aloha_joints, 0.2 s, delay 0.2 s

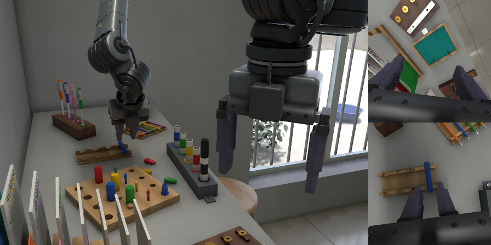R joints -5 53 -50 82 -59 -53 52, 99 -475 74, -34 -38 -86, -75 66 0, 28. L joints 15 -9 -29 77 -6 -95 36, 463 -12 239, 0 0 -100, 0 100 0, 94. Torso joints 699. Base. Camera 860 63 442, -85 -40 -34, -43 90 1
[0.268, -0.162, -0.505, 1.343, -0.101, -1.655, 0.629, 1.00, -0.085, 0.932, -0.869, 1.429, -1.027, -0.923, 0.899, 0.29, 0.699, 0.000, 0.000, 0.000]

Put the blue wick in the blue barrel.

[0.268, -0.163, -0.505, 1.342, -0.101, -1.655, 0.629, 1.00, -0.009, 0.804, -0.875, 1.237, -1.127, -1.012, 0.915, 0.29, 0.699, 0.000, 0.000, 0.000]
